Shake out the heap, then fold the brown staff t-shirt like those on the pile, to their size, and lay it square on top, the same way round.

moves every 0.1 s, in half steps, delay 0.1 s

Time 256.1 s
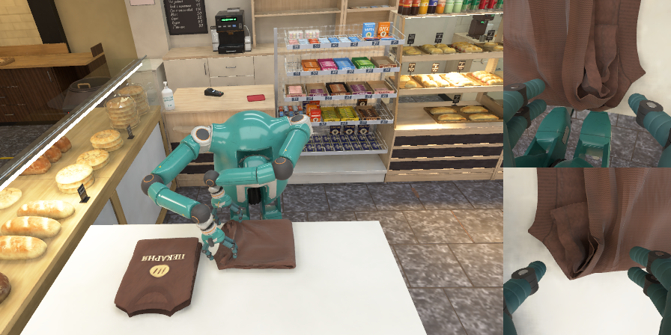C531 R457750492524597503597476493085t500448646i512551647m488550646e387692539 L462750544524597495403524506085t500552646i512450647m488449647e522681541

R500528500 L500528502
R500518500 L500518500
R500506500498500500500
hold
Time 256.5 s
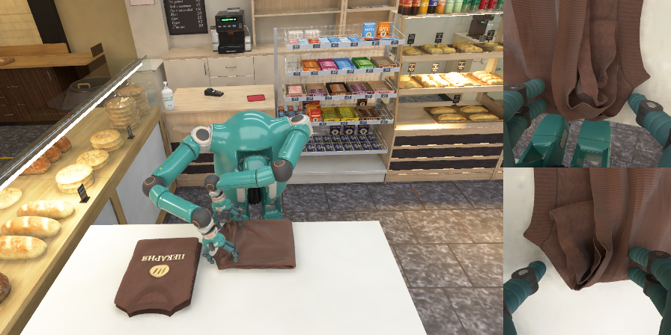C531 R458754492524597502597476493085t500448646i512551647m488550646e387694540 L462754545524597495403524506085t500552646i512450647m488449647e522684541

hold
Rt500502500m500499500 Lt500498500
R498500500t500507500i500496500m500495500 L498502500t500491500i500505500m500505500
R498502500500500502500t500504500i500497500m500496500 Lt500481499i500513500m500513500
R498502500t500505500i500496500m500496500 L498502500t500472496i500521499m500521499
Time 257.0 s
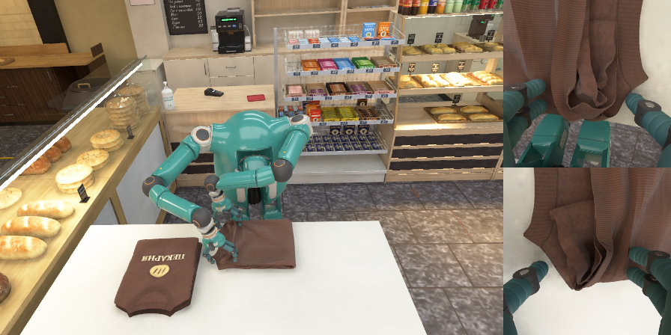C531 R457754492524597502597476494078t500453646i512548647m488547646e387694540 L462754545524597495403524506071t500543645i512454647m488454647e522684542

Rt500514499i500489500m500489500 L498502500500500502500t500472494i500523497m500523497
R498500500t500501500i500495500m500495500 L498502500t500476493i500522496m500522496
R496502500500500502500t500499500i500496500m500497500 L498502500t500493498i500509498m500509498
Rt500505500i500496500m500496500 L496502500t500508503i500498501m500498501
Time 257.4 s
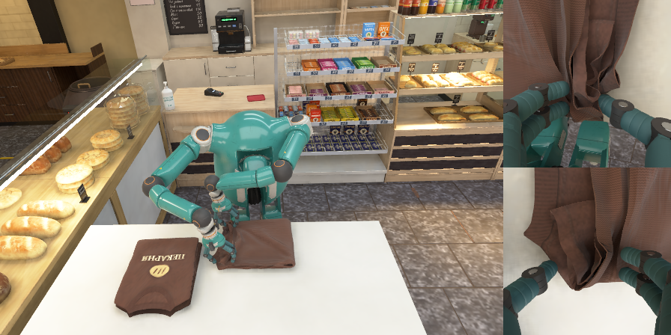C531 R457754492523597502597477494067t500457646i512542647m488541646e387694540 L461754544523597495403523506019t500514639i512478644m488478644e522684542

R498502500t500515498i500490499m500490499 L496502500500500502500t500524506i500485503m500485503
Rt500505500i500495500m500495500 Lt500515505i500493503m500493503
R498502500502500502500t500505500i500495500m500495500 L498502500t500512502i500492501m500490501
R498502500t500510498i500490499m500490499 Lt500502500i500499500m500498500
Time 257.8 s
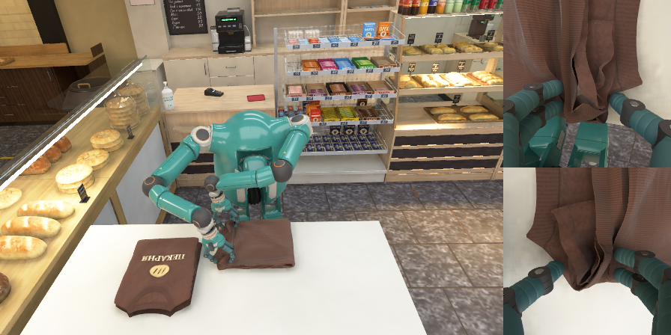C531 R456755492522597502597478493052t500467645i512535647m488535646e387694540 L461755544522597495403522506049t500533645i512468647m488467647e521684542

R498502502t500514497i500488498m500488498 L498502500500500502500t500501500m500499500
Rt500514497i500487498m500487498 L498502500t500497500i500503500m500504500
R498502500500500502500m500491499 L498502500t500490499i500508499m500508499
Rt500507499i500492499m500492499 L498502500t500479494i500517496m500516496
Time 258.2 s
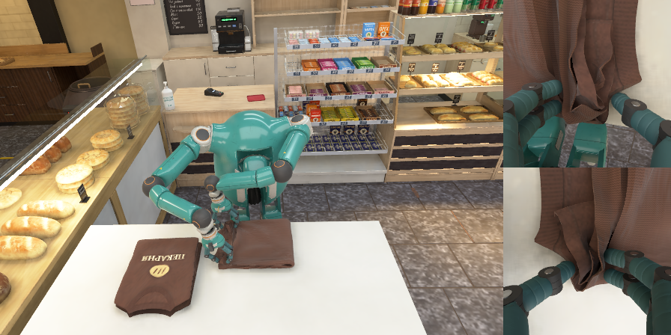C531 R456755492521598503598479493023t500482642i512522645m488522645e388694540 L460755544521598495402521506045t500531645i512469646m488468647e522684542

Rt500515495i500486497m500486497 L498502500500500502500t500471489i500524493m500523493
R498502500t500520491i500482494m500482494 Lt500475490i500521494m500522494
R498502500500500502500t500518492i500484494m500483494e500492498 Lt500483494i500516496m500517496
Rt500514494i500486495m500486495 L498502500500500502500i500513497m500514497
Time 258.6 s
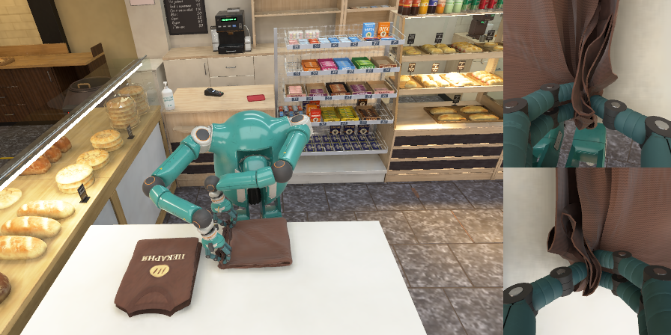C531 R456755492520598503598480493002t500493639i512512643m488512643e388693539 L460755544520598495402521506006t500509639i512487642m488485643e522684542

Lt500487495i500514496m500515496
Rt500514493m500486495 Lt500486494i500515495m500515495
R498502500500500502500t500515492i500485494m500485494 Lt500485493m500516494
Rt500516492i500484494m500484494 L498504500500500502500t500484493i500516494m500517494
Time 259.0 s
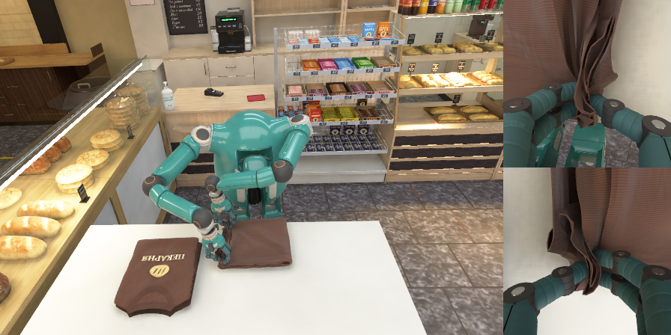C531 R455755492520598503598481493002t500493640i512512644m488512644e388693539 L460755544520598495402520506005t500509640i512488644m488486644e522685542

R500502500
Lt500483491m500517493
R498502500500500502500t500517491i500483493m500483493 Lt500482491i500517493m500518493
L498506500500500502500
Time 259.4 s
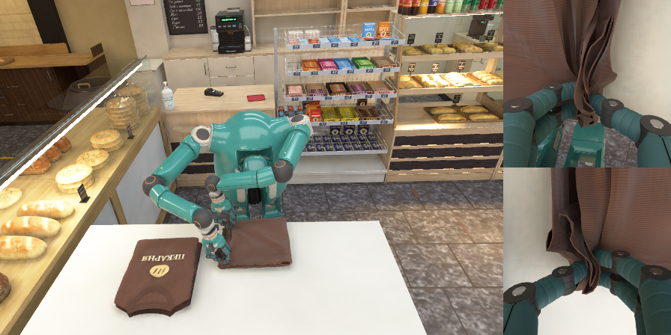C531 R455756492519598503598481493002t500493641i512512645m488511645e388693539 L460755545519598495402519506005t500509641i512487644m488486645e522685542

R498502500t500518491 Li500518493
Rt500518490m500483492 Lm500519492
R498504500500498502500i500482492m500482492 L498506500500500502500t500482490
Rt500519490
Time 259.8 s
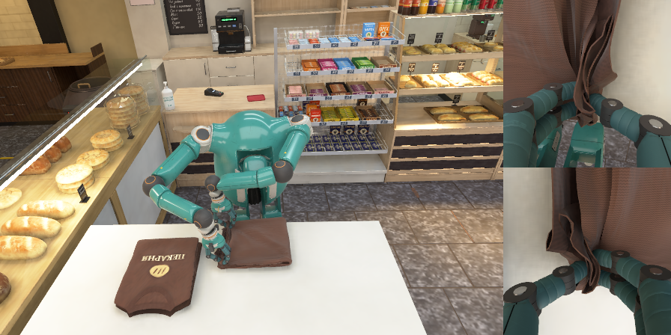C531 R455756492518598503598482494002t500493642i512512645m488511645e388693539 L459755545518598495402518506005t500509642i512488645m488486645e522685541

hold
L500508500502500502500
hold
hold
